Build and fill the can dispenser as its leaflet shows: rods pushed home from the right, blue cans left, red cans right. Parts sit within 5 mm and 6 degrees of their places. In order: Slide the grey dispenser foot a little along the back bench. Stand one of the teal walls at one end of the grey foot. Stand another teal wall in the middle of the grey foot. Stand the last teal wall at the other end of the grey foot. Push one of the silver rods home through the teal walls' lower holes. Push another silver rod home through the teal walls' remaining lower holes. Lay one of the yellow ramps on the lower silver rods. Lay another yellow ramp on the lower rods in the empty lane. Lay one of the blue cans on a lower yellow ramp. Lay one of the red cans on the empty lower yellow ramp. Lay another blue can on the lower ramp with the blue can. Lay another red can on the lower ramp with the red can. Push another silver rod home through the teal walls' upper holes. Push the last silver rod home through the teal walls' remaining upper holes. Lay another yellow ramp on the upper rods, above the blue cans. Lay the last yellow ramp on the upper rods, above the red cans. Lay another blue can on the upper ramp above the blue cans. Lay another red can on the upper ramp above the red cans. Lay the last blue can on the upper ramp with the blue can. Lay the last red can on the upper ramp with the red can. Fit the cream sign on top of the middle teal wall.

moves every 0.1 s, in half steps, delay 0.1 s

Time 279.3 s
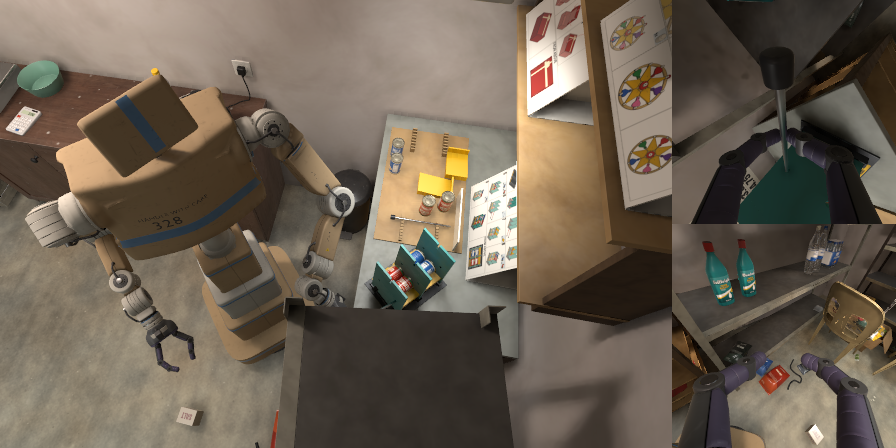C564 R375827292553552433423494436040t500471646i500528647e311774387 L513830325566570474456565562002t500509646i500491646e494762400

hold
hold
L516504508504496496500
L535510515506490492500
L547514519508488488500
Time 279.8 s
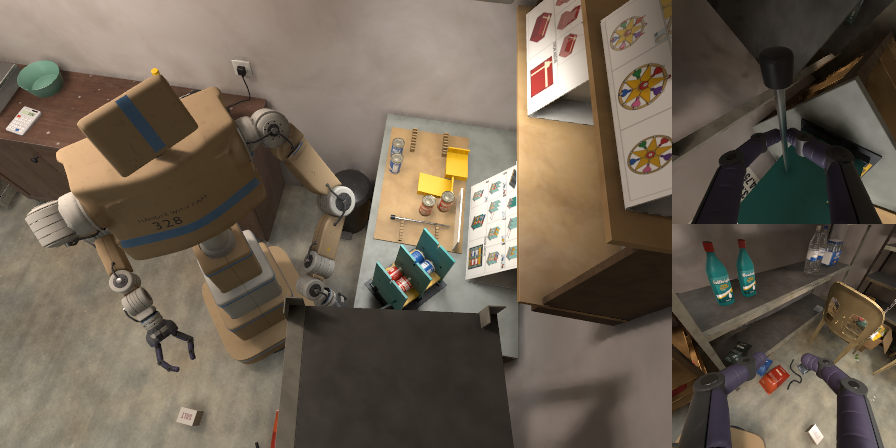C564 R375827292553552433423494436040t500471646i500528647e311774387 L515831326567570475456565563002t500509646i500491646e494762400

L549514522508488488500
L549508527506490492500
L547502532504494496500
L542500532
L532498525
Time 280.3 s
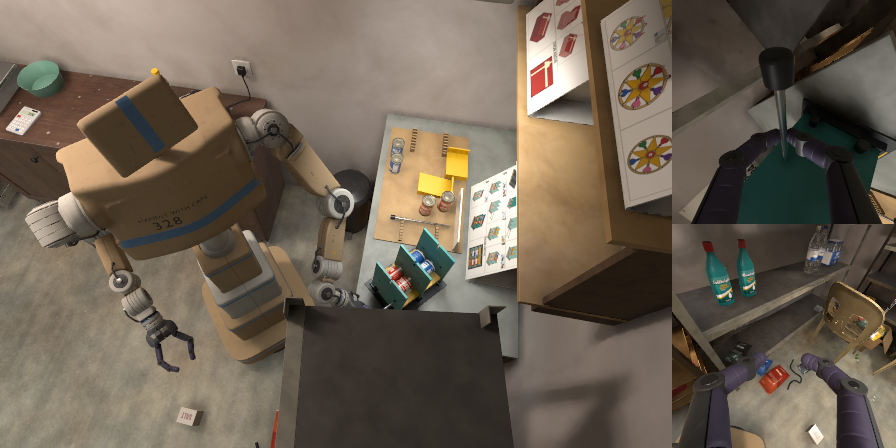C564 R375827292553552433423494436040t500471646i500528647e311774387 L528834332574565486455564563002t500509646i500491646e494762399

L515496514
L505496507
hold
hold
hold
L497496501
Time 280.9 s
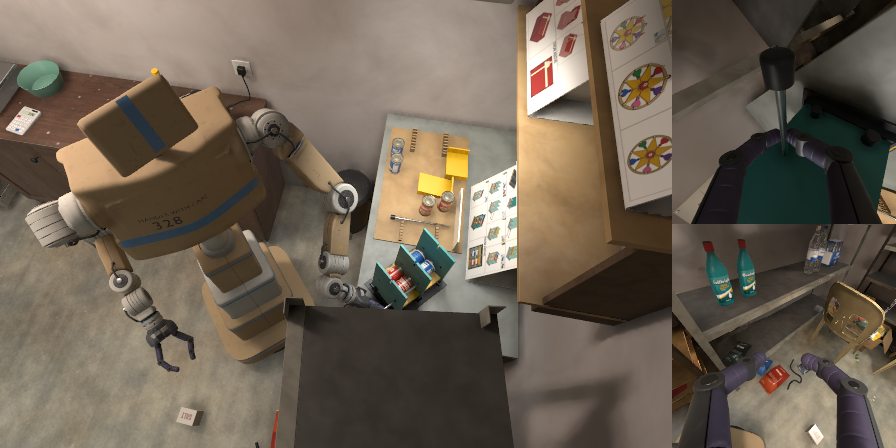C564 R375827292553552433423494436040t500471646i500528647e311774387 L533834336574565486456564563002t500509646i500491646e496761402

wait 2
L497496501
hold
L497496501
hold
L499496502
L504496504
L508498506
L507498508
L507498508
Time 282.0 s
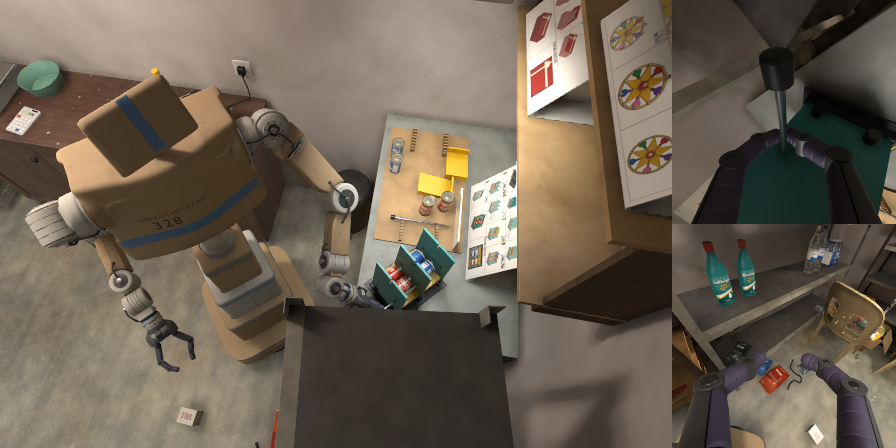C564 R375827292553552433423494436040t500471646i500528647e311774387 L534834336574565486456564563002t500509646i500491646e496761402

L508498506499500497500
L506498505
L503496504
hold
hold
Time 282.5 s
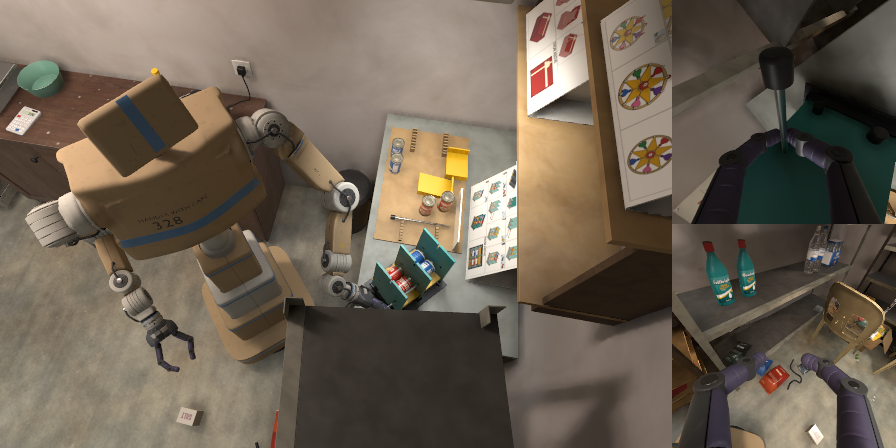C564 R375827292553552433423494436040t500471646i500528647e311774387 L536834337575564486456565563002t500509646i500491646e497761403

L508496511
L520496519
L523496521e514492512
L521496517e513492509
L512496508
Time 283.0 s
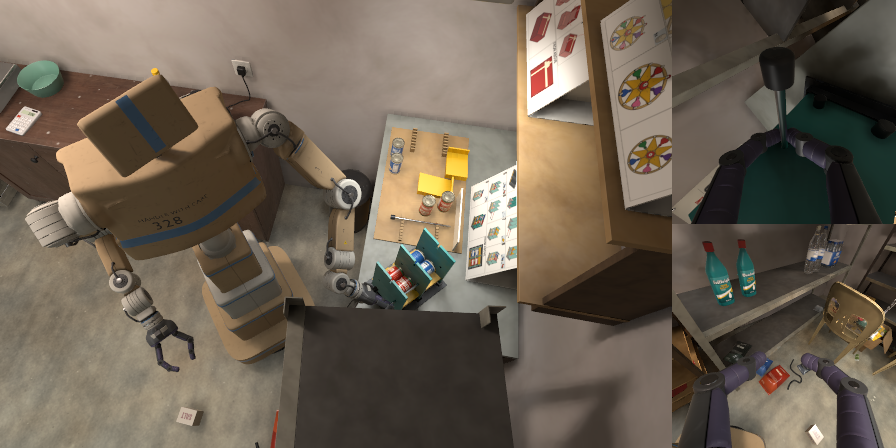C564 R375827292553552433423494436040t500471646i500528647e311774387 L539834340575564486456565563002t500509646i500491646e499760406

hold
L499496502
hold
Lt500490496i500516492
Lt500497499i500506498
Lt500501500i500499500
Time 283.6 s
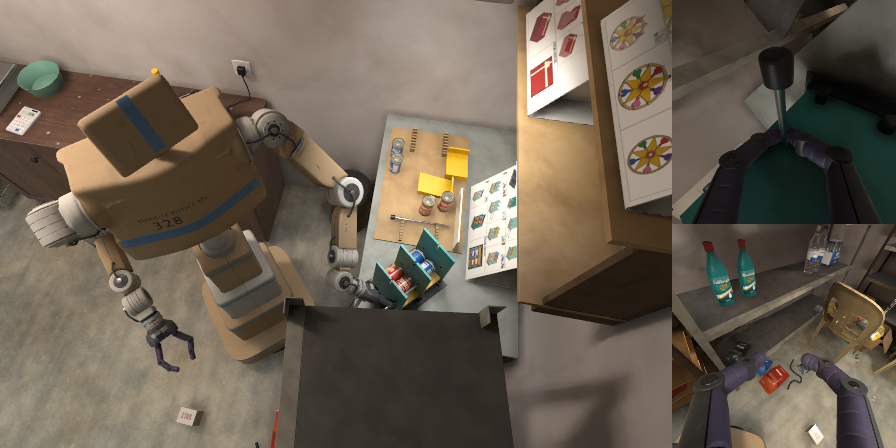C564 R375827292553552433423494436040t500471646i500528647e311774387 L541834341575564486456565563002t500510646i500491646e500760406

Lt500503500i500497500
Lt500504499i500496499
Li500497500
hold
Lt500501500
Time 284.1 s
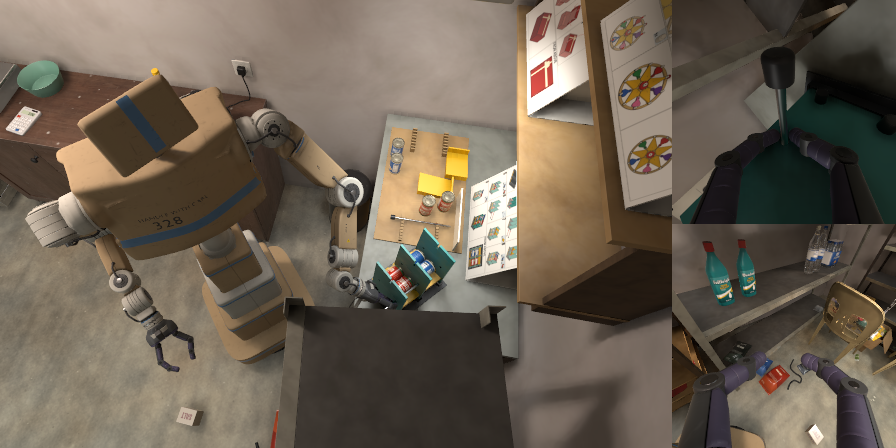C564 R375827292553552433423494436040t500471646i500528647e311774387 L541834341575564486456565563011t500515646i500487646e500760406

L495494502i500499500
L479482503499500502500i500499500
L458470499
L438470476495506506500
L426478452492510512500
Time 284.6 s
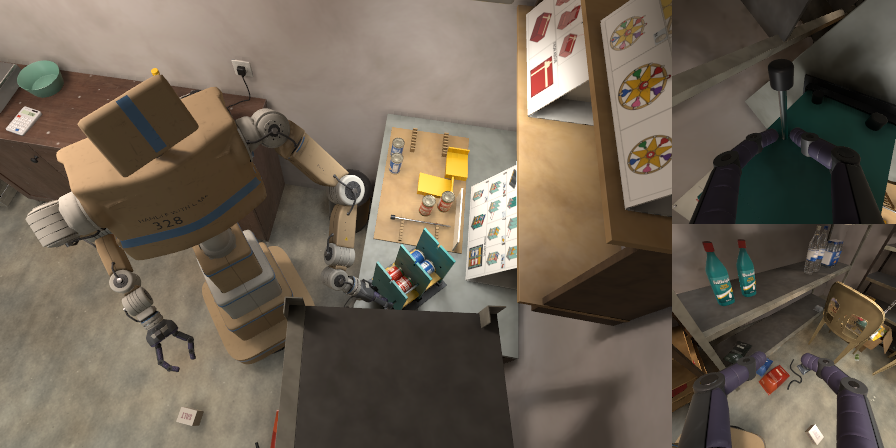C564 R375827292553552433423494436040t500471646i500528647e311774387 L535831340574565485456564562013t500515646i500486646e501759408

L420482437490512515500
L425488436491512513500
L457504447493510510500
L493518465495506506500
L523518494
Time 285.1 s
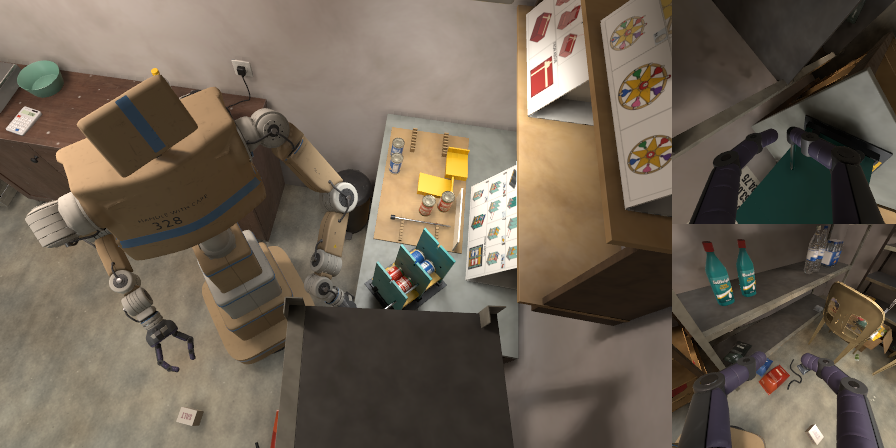C564 R375827292553552433423494436040t500471646i500528647e311774387 L520830325565572474454564562013t500515646i500485646e496762403

L541510521
L549502536e527488531
L550498538
L546496534
L535498529
